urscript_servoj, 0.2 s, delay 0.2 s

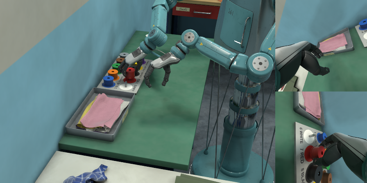R joints 69 26 -98 83 23 -74 66, 550 -190 55, 2 -41 -91, 100 6 0, 42, tips 15 17 124, 21 75 126, 4 74 125. L joints 47 24 -54 99 14 -77 51, 554 109 148, 13 0 -99, -99 5 -13, 50, tips 15 -15 124, 21 -79 125, 4 -79 125. Torso joints 390. Base. Camera 1188 1389 917, -34 -80 -49, -92 38 2
servoj([1.2043, 0.4522, -1.7062, 1.4517, 0.4078, -1.2883, 1.1566]) # right
rq_move(143) # right
set_thumb([0.015, 0.017, 0.124]) # right
set_index([0.021, 0.075, 0.126]) # right
set_middle([0.004, 0.074, 0.125]) # right
servoj([0.8149, 0.4144, -0.9358, 1.7242, 0.2360, -1.3437, 0.8933]) # left
rq_move(123) # left
set_thumb([0.015, -0.015, 0.124]) # left
set_index([0.021, -0.079, 0.125]) # left
set_middle([0.004, -0.079, 0.125]) # left
set_torso([0.390])
set_base([0.000, 0.000, 0.0000])

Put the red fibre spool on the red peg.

servoj([1.1852, 0.4402, -1.7091, 1.4209, 0.3923, -1.2672, 1.1626]) # right
rq_move(183) # right
set_thumb([0.016, 0.029, 0.123]) # right
set_index([0.021, 0.067, 0.125]) # right
set_middle([0.004, 0.071, 0.124]) # right
rq_move(122) # left
set_thumb([0.015, -0.014, 0.124]) # left
